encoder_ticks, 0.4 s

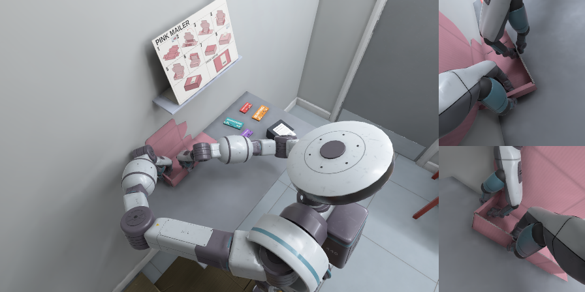R joints 50 24 -53 101 18 -82 52, 698 -6 897, -2 2 -100, 100 4 -2, 0, tips 21 48 152, 29 65 154, 6 65 154. L joints 91 28 -101 68 -78 59 131, 769 113 885, -4 32 -95, -9 94 33, 7, tips 22 -47 150, 30 -72 152, 6 -76 153. Torso joints 549. Base. Camera -16 449 2212, 41 -42 -81, -76 -65 -5
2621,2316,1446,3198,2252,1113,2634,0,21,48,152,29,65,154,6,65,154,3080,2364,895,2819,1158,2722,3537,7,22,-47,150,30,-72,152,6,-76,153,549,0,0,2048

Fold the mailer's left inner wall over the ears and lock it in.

2623,2317,1448,3198,2256,1113,2632,0,24,78,138,28,50,148,6,59,150,3004,2432,1004,2831,1276,2660,3385,0,25,-68,142,29,-61,149,6,-66,150,549,0,0,2048
